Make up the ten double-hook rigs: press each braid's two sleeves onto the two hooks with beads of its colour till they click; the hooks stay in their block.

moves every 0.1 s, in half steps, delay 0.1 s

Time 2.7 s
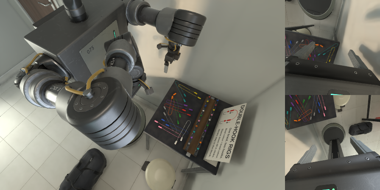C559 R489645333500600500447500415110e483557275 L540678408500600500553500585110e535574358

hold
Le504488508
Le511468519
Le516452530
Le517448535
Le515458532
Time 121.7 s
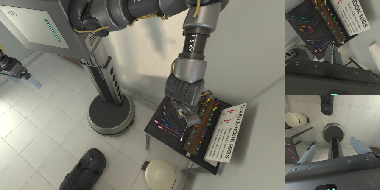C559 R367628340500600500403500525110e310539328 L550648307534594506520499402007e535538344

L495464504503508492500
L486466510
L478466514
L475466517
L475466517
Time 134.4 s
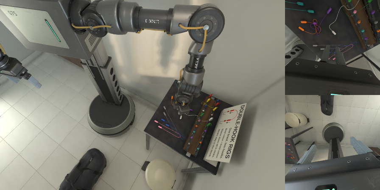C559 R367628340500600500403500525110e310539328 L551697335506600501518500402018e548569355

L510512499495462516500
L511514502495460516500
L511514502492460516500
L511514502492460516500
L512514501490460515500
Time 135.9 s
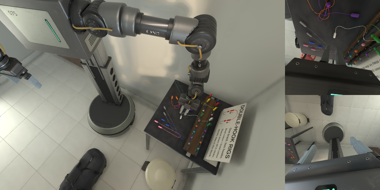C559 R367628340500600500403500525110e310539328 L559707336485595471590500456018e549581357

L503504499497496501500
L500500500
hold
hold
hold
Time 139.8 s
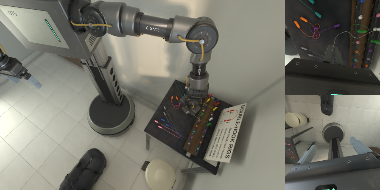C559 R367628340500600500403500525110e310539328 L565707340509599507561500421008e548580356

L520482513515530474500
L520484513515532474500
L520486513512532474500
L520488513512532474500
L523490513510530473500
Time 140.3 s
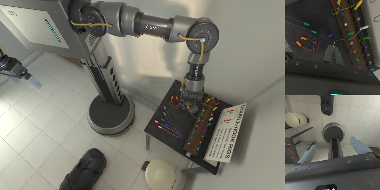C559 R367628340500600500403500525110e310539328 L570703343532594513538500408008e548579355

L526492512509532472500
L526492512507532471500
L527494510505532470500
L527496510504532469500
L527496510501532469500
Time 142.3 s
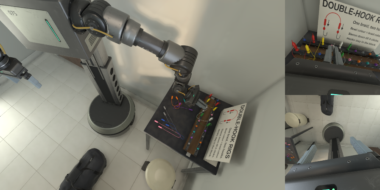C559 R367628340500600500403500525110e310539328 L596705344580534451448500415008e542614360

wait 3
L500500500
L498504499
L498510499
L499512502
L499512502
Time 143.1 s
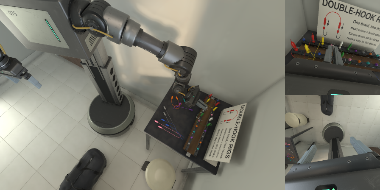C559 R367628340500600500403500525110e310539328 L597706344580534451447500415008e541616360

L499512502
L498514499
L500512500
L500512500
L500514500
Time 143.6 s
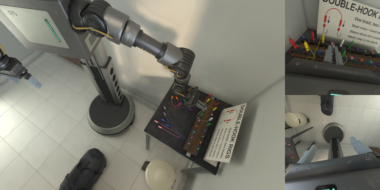C559 R367628340500600500403500525110e310539328 L597709344580534450447500415008e540618361

L498516499
L498518499
L497522501
L498522499
L498516499
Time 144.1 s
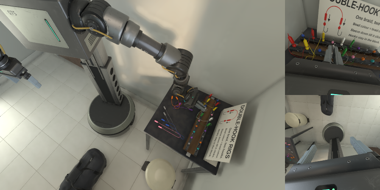C559 R367628340500600500403500525110e310539328 L597711344580533450448500415008e539621362

hold
L497512498
L497506498
L497502498
L498498499
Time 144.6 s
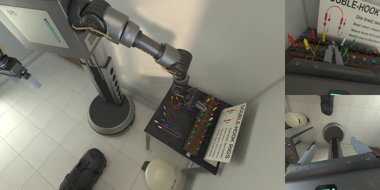C559 R367628340500600500403500525110e310539328 L597711344581532451448500415008e539621362

hold
hold
hold
L498500499502500501510
hold
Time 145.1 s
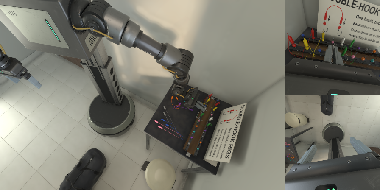C559 R367628340500600500403500525110e310539328 L597711344580534451448500415008e540620362

L500500500
hold
L498498503500498500500
L492494504501492503500
L488492507503484507500
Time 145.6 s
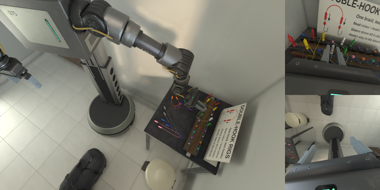C559 R367628340500600500403500525110e310539328 L596711344580535452448500414018e540620362

L487490508506474513500
L486490507508468517500
L486490507507464519500
L483490508507462519500
L484488509506462521500
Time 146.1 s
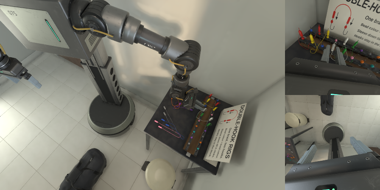C559 R367628340500600500403500525110e310539328 L593709346585546473470499405018e544607359

L486488507506462521500
L487486508503460521500
L487486508501458520500
L487488508501458520500
L487488508501458520500
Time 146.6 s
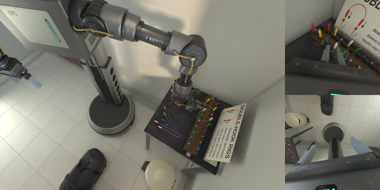C559 R367628340500600500403500525110e310539328 L590706348580560500501499400018e546598356

L487488508498460521500
L487490508497460519500
L490490508495460518500
L489490505494460520500
L489490505492460519500
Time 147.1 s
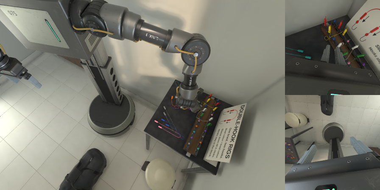C559 R367628340500600500403500525110e310539328 L587703349565573523533499406018e547594354

L489492505492460519500
L489492505491460518500
L491492503489462517500
L492492502487462516500
L492494502487462516500
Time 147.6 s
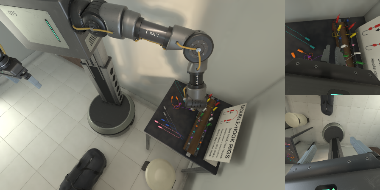C559 R367628340500600500403500525110e310539328 L584701350544583534562499422018e547589353

L492494504486462514500
L491496503486460514500
L493494503484460513500
L493496500482462512500
L494496501483462511500
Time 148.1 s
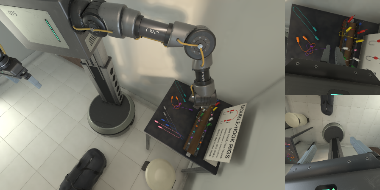C559 R367628340500600500403500525110e310539328 L583700351522591534584500446018e547585353

L492498502482462509500
L494498501483460508500
L494500501481462507500
L496500499479462506500
L496500499479462506500
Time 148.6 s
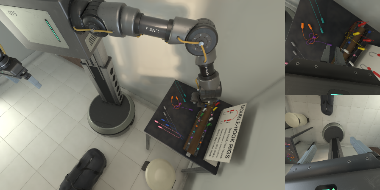C559 R367628340500600500403500525110e310539328 L581700351507597525597500475018e548580354

L494502498479460503500
L496502499480462501500
L496504499480462501500
L497504498479462498500
L497506498479462498500
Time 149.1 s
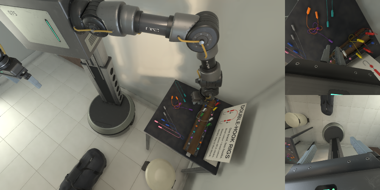C559 R367628340500600500403500525110e310539328 L580701351499600509600500507018e548576355

L498506499479460496500
L498506499480460494500
L497508498481460492500
L497508498481462492500
L498508499481462492500
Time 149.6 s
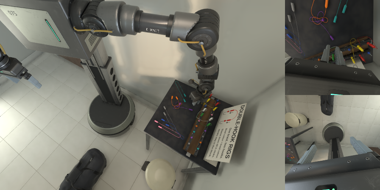C559 R367628340500600500403500525110e310539328 L580703350504600493592499540018e549576356

L498508499482462491500
L498510499483462489500
L498512499484462487500
L498510499484462487500
L499510497487464487500
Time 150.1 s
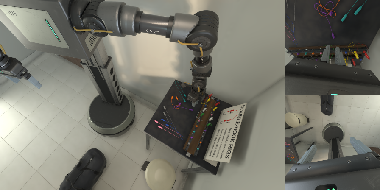C559 R367628340500600500403500525110e310539328 L579705350517597482574499567018e549577357

L499510497489470488500
L498514499492478490500
L500514500494488494500
L500510500498494499500
hold
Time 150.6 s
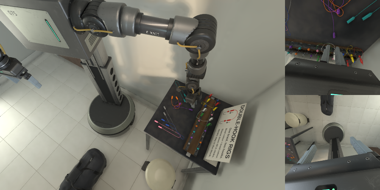C559 R367628340500600500403500525110e310539328 L579708350528594479560500580018e549581357

hold
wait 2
L499514502500500500506
L499532502
L499548502
L499554502
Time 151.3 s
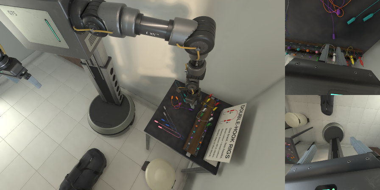C559 R367628340500600500403500525110e310539328 L579711350528594479560500580024e549584358

L499554502
L498548503
L499540502
L497532501
L498520499
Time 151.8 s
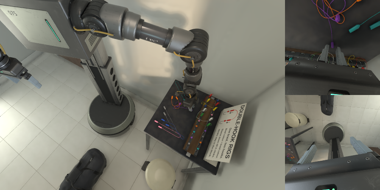C559 R367628340500600500403500525110e310539328 L579723350528594480560500580024e547596359

L498512499
hold
L500502500
L500502500500502500500
hold
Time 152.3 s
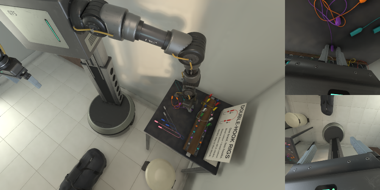C559 R367628340500600500403500525110e310539328 L579726350528594480560500580024e547599360

hold
hold
L500502500500500500483
hold
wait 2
L500502500500500500497
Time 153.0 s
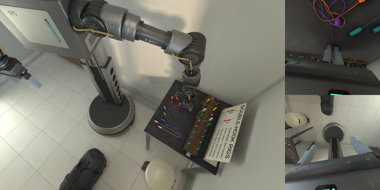C559 R367628340500600500403500525110e310539328 L579726350528594479560500580008e547599360

hold
L500502500500500500497
hold
L500492500
L500476500500504500500
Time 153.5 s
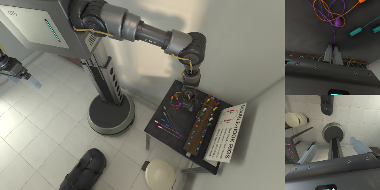C559 R367628340500600500403500525110e310539328 L579726350528594479560500580008e547599360

L500462500500512500500
L496460502500524500500
L493460503500534500500
L495460504502540501500
L495460504502542501500
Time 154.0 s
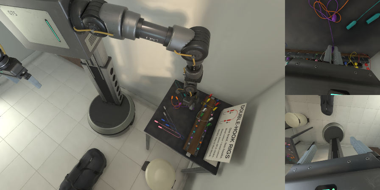C559 R367628340500600500403500525110e310539328 L579718350525594476571499571008e548592359

L493460503499542502500
L492458504499542502500
L491456503499542502500
L489454505500542500500
L488454507500542500500
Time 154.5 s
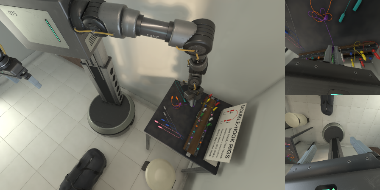C559 R367628340500600500403500525110e310539328 L577708351514594469591500542008e549584359

L489454505500542500500
L488454504502542501500
L487454506502542501500
L487452506500542500500
L487452506500542500500e498468499
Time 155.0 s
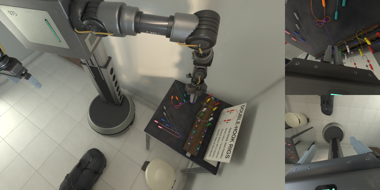C559 R367628340500600500403500525110e310539328 L574697352503594467600500508008e549576358

L487452506500542500500e499466502
L487450506500542500500
L486452507502540501500
L486450507502542501500
L484450506500542500500
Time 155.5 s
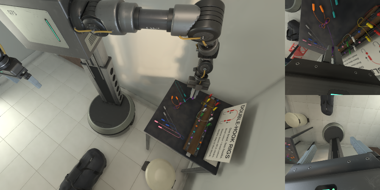C559 R367628340500600500403500525110e310539328 L571686354492595469596500473008e548568357

L484450506500542500500
L486450507500540500500
L487450506500542500500
L486450507502542501500
L486450507502542501500
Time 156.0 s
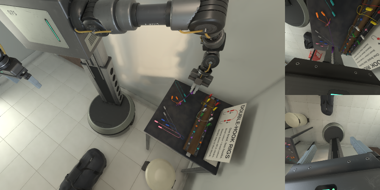C559 R367628340500600500403500525110e310539328 L568673355482595474581499442008e546559354

L484450506500542500500
L484450506500542500500
L487450506500542500500
L487450506500542500500
L487450506500542500500
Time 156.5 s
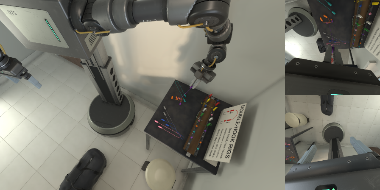C559 R367628340500600500403500525110e311539328 L564661357474595482556500417008e542550349

L487450506500542500500e477474470
L489452505500540500500
L489452505500540500500
L491452503500542500500
L489452505500542500500
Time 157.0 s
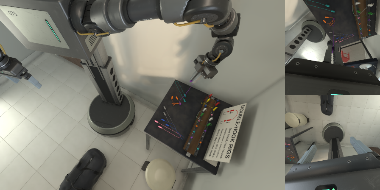C559 R367628340500600500403500525110e310539328 L561650358470595492525500403008e537543343

L489452505500542500500
L491452503500542500500
L493454503500542500500
L495454504501542498500e471488464
L495456504501540498500e471490464
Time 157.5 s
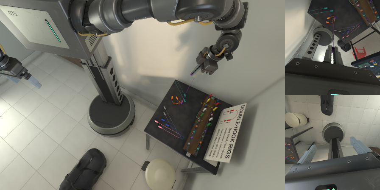C559 R367628340500600500403500525110e310539328 L559638359470595503489500401008e530537336

L496458502500538500500e472490467
L497466501500532500500
L499472502500526500500
L499478502500520500500
L500486500500514500500
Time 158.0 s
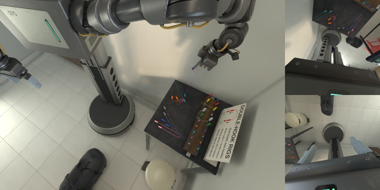C559 R367628340500600500403500525110e310539328 L559629359473595512460500408008e524535328

hold
hold
hold
hold
hold
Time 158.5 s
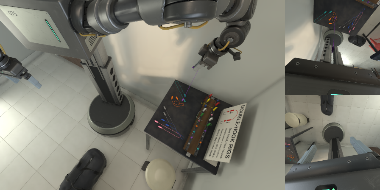C559 R367628340500600500403500525110e310539328 L559627359474595514455500411008e522534327

hold
hold
hold
hold
hold
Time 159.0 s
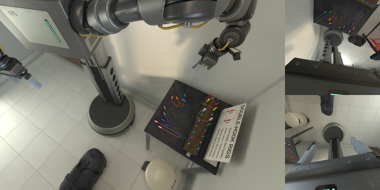C559 R367628340500600500403500525110e310539328 L559627359473595514455500411008e522534327

hold
hold
hold
hold
hold
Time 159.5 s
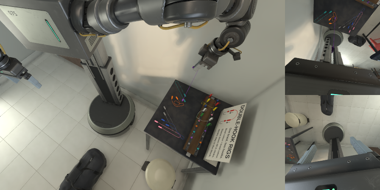C559 R367628340500600500403500525110e310539328 L559627359473595514455500411008e522534327

hold
hold
hold
hold
hold
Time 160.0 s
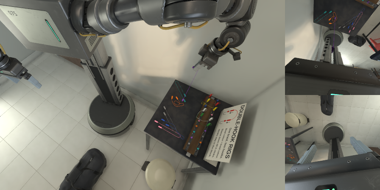C559 R367628340500600500403500525110e310539328 L559627359473595514455500411008e522534327

hold
hold
hold
hold
hold
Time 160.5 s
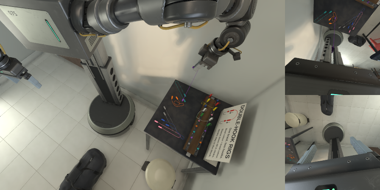C559 R367628340500600500403500525110e310539328 L559627359473595514455500411008e522534327

hold
hold
hold
hold
hold
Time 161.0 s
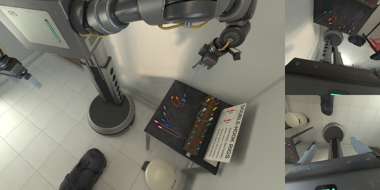C559 R367628340500600500403500525110e310539328 L559627359473595514455500411008e522534327

L495508482
L493516464
L490522450
L491522448
L491522448
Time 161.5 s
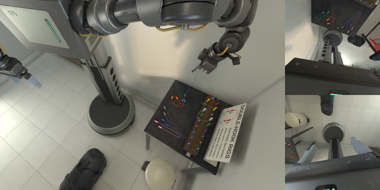C559 R367628340500600500403500525110e310539328 L558630354473595514455500411008e521535325

L492522451e491512482
L492522451e491512482
L490522450e492512483
L491520448
L492522451
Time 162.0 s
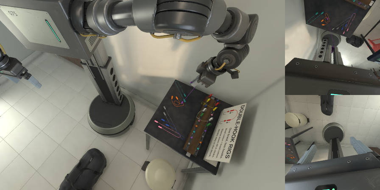C559 R367628340500600500403500525110e310539328 L556635342473595514455500411008e518537321

L494524470497500493500
L497528486492502487500
L501532498487502480500
L501538498486502474500e483496486
L504548498485502468500e486492493
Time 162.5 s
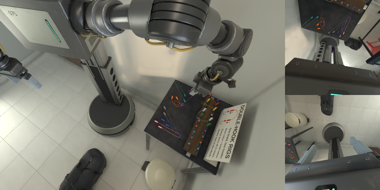C559 R367628340500600500403500525110e310539328 L555642335480598510454500411008e515539317

L507556497483502465500e496492502
L511562495481502463500e509498511
L516564491481502463500e524500521
L520566487481502463500e536514526
L525566483481502463500e541532522
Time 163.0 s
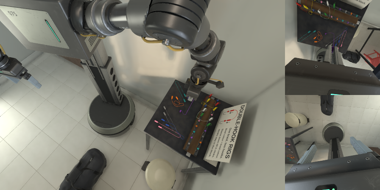C559 R367628340500600500403500525110e310539328 L557656334508600496453500412008e516538318

L529568481481502463500e547544526
L534570477481502463500e553556528
L538570475478502464500e559568534
L542568473478502464500e565574547
L543568471478502464500e567582559
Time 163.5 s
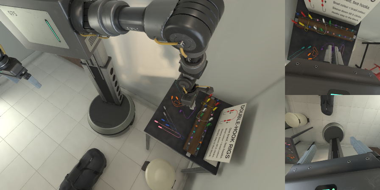C559 R367628340500600500403500525110e310539328 L564672329536591480451500413008e528548324

L545562468478502464500e568590574
L549560470478502464500e567598587
L548558467478502464500
L548556467478502464500
L547550469478502464500
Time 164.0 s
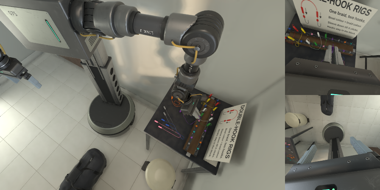C559 R367628340500600500403500525110e310539328 L575687321560572464449500414008e543570342

L550546471478500464500
L551542474477500466500
L549538477477502466500
L542534477480504468500
L532530478486504478500
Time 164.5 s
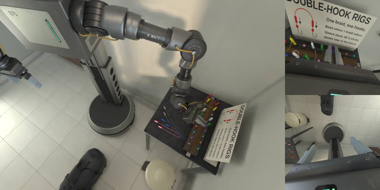C559 R367628340500600500403500525110e310539328 L587699314576545454449500414008e547604368

L526526479
R498500499 L516514487
L506506494498500499500
L500500500
hold
